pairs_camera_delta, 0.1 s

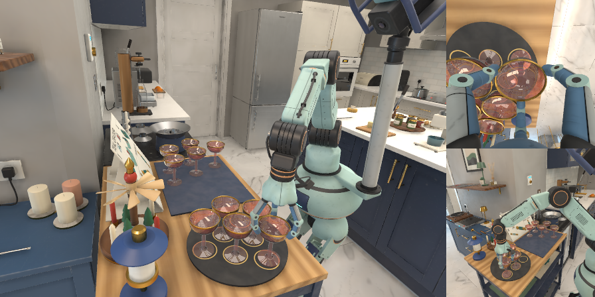R 137 208 703, -6 92 38, -17 36 -92, 78, tips 0 -47 147, 40 24 146, -41 24 147. Base. Camera 585, 6 -92 -38

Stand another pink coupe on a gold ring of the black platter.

position x=-1 y=+5 z=+3 grip=-15 thumb thumb_x=+0 thumb_y=+10 thumb_z=-2 index index_x=-15 index_y=-8 index_z=-3 middle middle_x=+15 middle_y=-7 middle_z=-3
